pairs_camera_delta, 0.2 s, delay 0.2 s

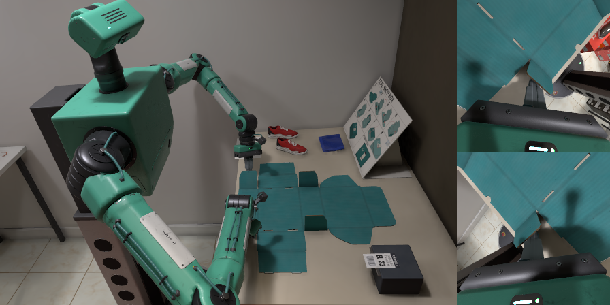R 59 273 1192, 13 55 83, 79 45 -42, 0. L 86 84 1467, 7 98 18, -88 15 -45, 0. Base. Camera 940, -12 -83 -55

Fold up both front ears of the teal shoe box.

R: position x=+4 y=-36 z=+41 rotation rx=-2.0 ry=+0.1 rz=+0.2 | L: position x=-5 y=+24 z=-49 rotation rx=+1.8 ry=+0.0 rz=-0.3 | base forward=+0 left=+0 turn_left=+0.0
